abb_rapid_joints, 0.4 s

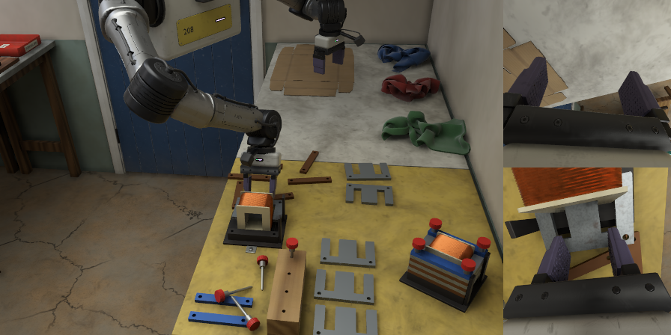R joints 80 30 -122 110 52 -82 -29, 445 -192 56, 24 -37 -90, -84 -54 0, 50. L joints -19 62 7 144 64 -103 44, 262 364 179, 0 0 -100, 0 -100 0, 94. Torso joints 405. Base. Camera 1146 -953 793, -58 61 -54, 74 67 -4
T_ROB_R: MoveAbsJ [79.9,30.4,-121.8,109.7,52.1,-81.7,-29.1], vmax, fine, tool0;
T_ROB_R: g_MoveTo 50.4;
T_ROB_L: MoveAbsJ [-19.0,62.2,7.4,143.8,63.6,-103.2,44.2], vmax, fine, tool0;
T_ROB_L: g_MoveTo 94.0;
Set_torso [405.0];
Set_base [0.0,0.0,0.0];

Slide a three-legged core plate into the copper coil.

T_ROB_R: MoveAbsJ [76.4,37.0,-115.0,107.8,66.2,-63.7,-43.3], vmax, fine, tool0;
T_ROB_L: MoveAbsJ [-19.0,62.2,7.3,143.8,63.5,-103.2,44.2], vmax, fine, tool0;
Set_base [0.0,0.1,0.0];
